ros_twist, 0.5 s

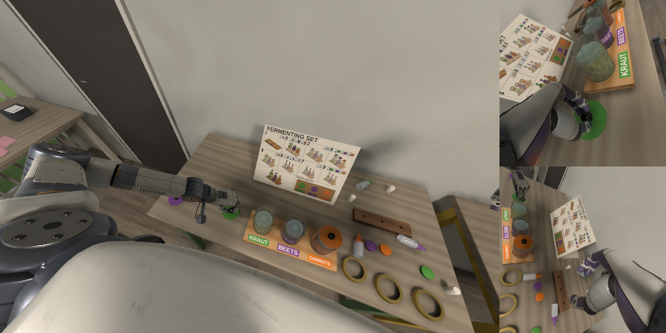R 440 -460 427, 0 0 -100, 64 77 0, 44, tips 15 17 124, 24 76 125, 6 77 125, -10 40 66, -21 39 60. L 370 208 72, 2 -3 -100, -53 85 -4, 14, tips 15 -33 124, 24 -62 126, 6 -61 125, -10 -41 57, -21 -40 52. Base. Head 20 52. Camera 120 26 767, 57 21 -79, 35 -94 0

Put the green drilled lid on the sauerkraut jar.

right_twist: {linear: {x: 0.000, y: 0.000, z: 0.000}, angular: {x: 0.00, y: 0.00, z: 0.00}}
right_gripper: {position: 0.045}
right_thumb: {thumb_x: 0.000, thumb_y: 0.000, thumb_z: 0.000}
right_index: {index_x: 0.000, index_y: 0.000, index_z: 0.000}
right_middle: {middle_x: 0.000, middle_y: 0.000, middle_z: 0.000}
right_ring: {ring_x: 0.000, ring_y: 0.000, ring_z: 0.000}
right_little: {little_x: 0.000, little_y: 0.000, little_z: 0.000}
left_twist: {linear: {x: 0.001, y: -0.133, z: 0.170}, angular: {x: 0.00, y: 0.00, z: -0.23}}
left_gripper: {position: 0.000}
left_thumb: {thumb_x: 0.000, thumb_y: 0.000, thumb_z: 0.000}
left_index: {index_x: 0.001, index_y: 0.002, index_z: 0.000}
left_middle: {middle_x: 0.000, middle_y: 0.000, middle_z: 0.000}
left_ring: {ring_x: -0.002, ring_y: -0.002, ring_z: -0.002}
left_little: {little_x: -0.001, little_y: -0.002, little_z: -0.003}
cmd_vel: {linear: {x: 0.000, y: 0.000}, angular: {z: 0.000}}
head: {pan: 0.00, tilt: 0.00}
